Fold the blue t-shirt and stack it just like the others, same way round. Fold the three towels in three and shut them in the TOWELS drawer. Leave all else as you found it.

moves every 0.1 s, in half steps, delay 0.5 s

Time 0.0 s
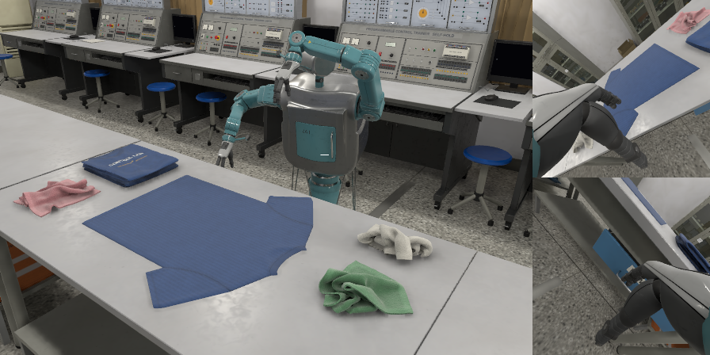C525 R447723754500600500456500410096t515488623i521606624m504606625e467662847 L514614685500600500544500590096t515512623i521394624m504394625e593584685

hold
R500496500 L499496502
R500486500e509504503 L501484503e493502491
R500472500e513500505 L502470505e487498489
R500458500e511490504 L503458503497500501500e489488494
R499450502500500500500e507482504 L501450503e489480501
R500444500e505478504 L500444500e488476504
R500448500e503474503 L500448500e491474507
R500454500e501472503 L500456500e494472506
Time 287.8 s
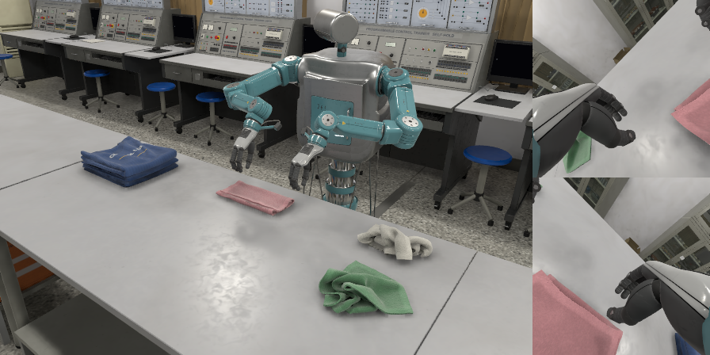C525 R483662621495600493441491420030t515524624i521569626m504569625e472619712 L531662585495600493562508578030t515476624i521430625m504431625e622626613

B492568499
B492569499
B492568498
R500500500 B492566498
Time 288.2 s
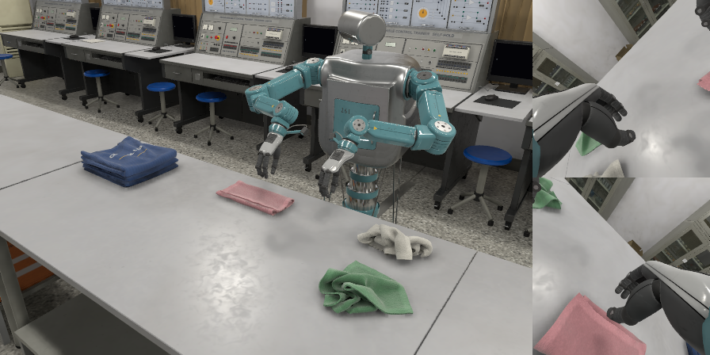C525 R511662606495600493441491420030t515524624i521569626m504569625e496619699 L559662570495600493563509577030t515476624i521430625m504431625e646626600

B492564499
B492562499
B493558499
B494553499
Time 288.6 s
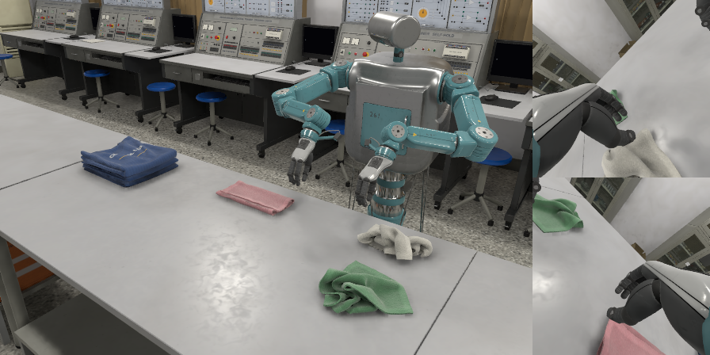C525 R534662593495600493441491420030t515524624i521569626m504569625e523619684 L582662557495600493563508577030t515476624i521430625m504431625e673626584

B494548499
B495543499
B495536499
B496529500
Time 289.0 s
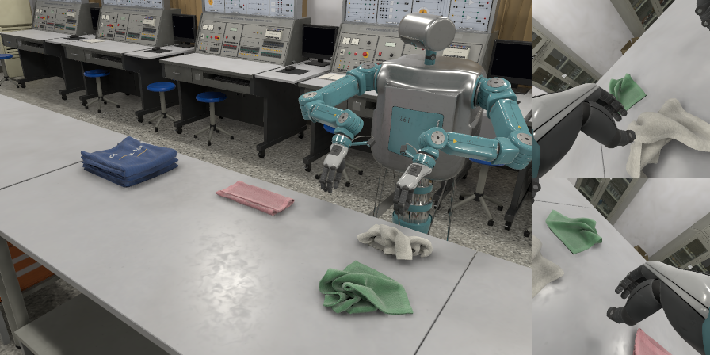C525 R561662578494600493440491420030t515524624i521569626m504569625e548619671 L609662542495600493563509577030t515476624i521430625m504431625e697626571

B497523500
B498516500
B499508500
hold
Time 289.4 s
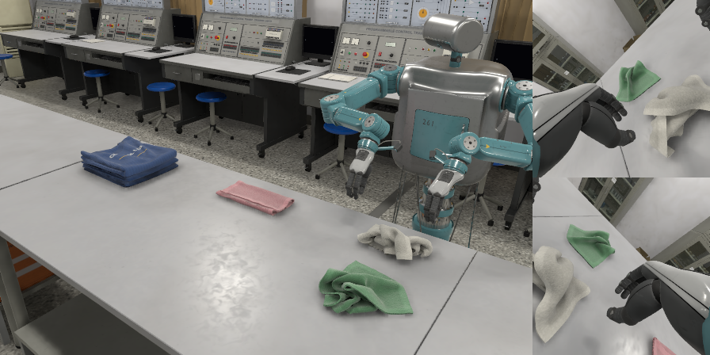C525 R576662570494600494440491420030t515524624i521569626m504569625e565619662 L625662533495600493563508577030t515476624i521430625m504431625e714626561

hold
hold
hold
hold
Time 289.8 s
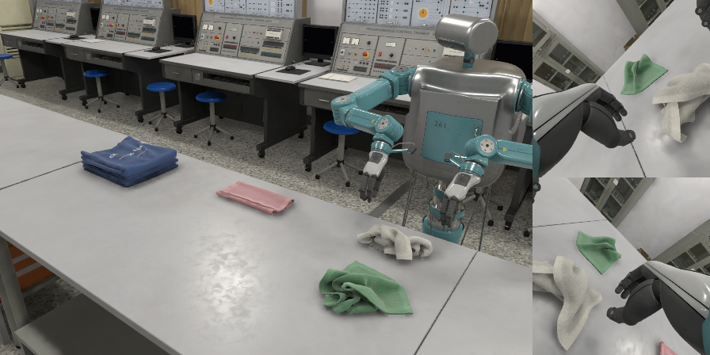C525 R582662567494600493440491420030t515524624i521569626m504569625e572619658 L630662530495600493563509577030t515476624i521430625m504431625e721626557

hold
B500499500
B500493500
B499481500
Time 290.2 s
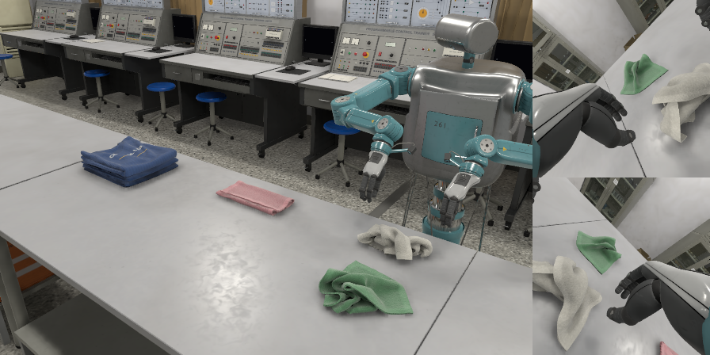C525 R581662567495600493440491420030t515524624i521569626m504569625e571619658 L629662531495600493563508577030t515476624i521430625m504431625e720626558

B498468500
B497456499
B497447499
B497442500
B497440500
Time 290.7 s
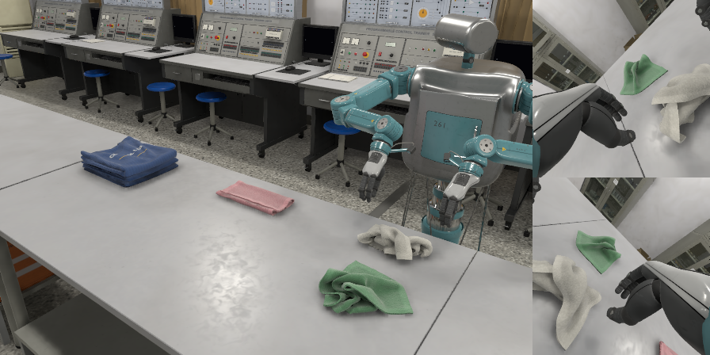C525 R579662569494600494440491420030t515524624i521569626m504569625e568619661 L627662532494600494563508577030t515476624i521430625m504431625e718626560

B497441500
B497446499
B497454499
B498464500
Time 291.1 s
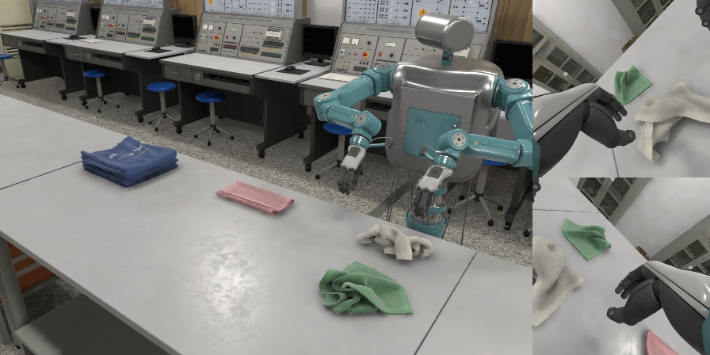C525 R561662584494600493440491420030t515524624i521569626m504569625e551619675 L609662547495600493564508577030t515476624i521430625m504431625e700626574

B499475500
B499488500
hold
hold
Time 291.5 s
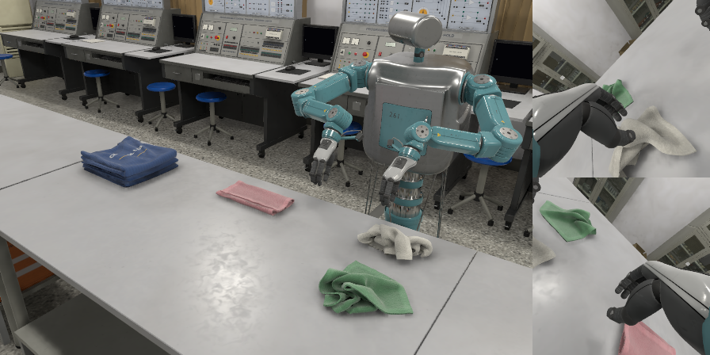C525 R540662601495600493440491421030t515524624i521569626m504569625e532619691 L588662565495600493564508577030t515476624i521430625m504431625e681626590

hold
hold
hold
hold
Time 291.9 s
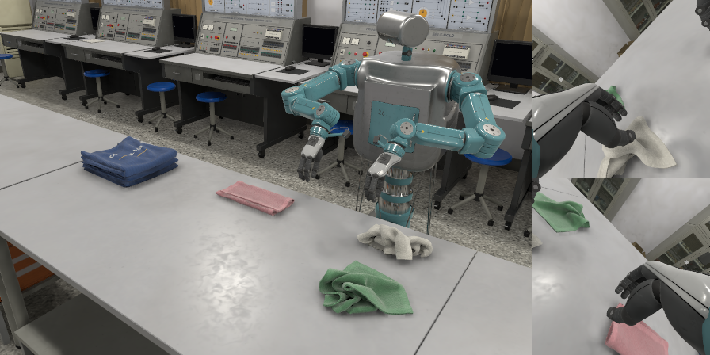C525 R536662604495600493440491421030t515524624i521569626m504569625e527619696 L584662568495600493564508577030t515476624i521430625m504431625e676626594

L501506496497498503500t500501500i500499500m500498500
L501512492492494504500t500507500i500493500m500493500
L502520488489490507500t500512500i500488500m500487500
L503524484486488510500t500516500i500484500m500484500
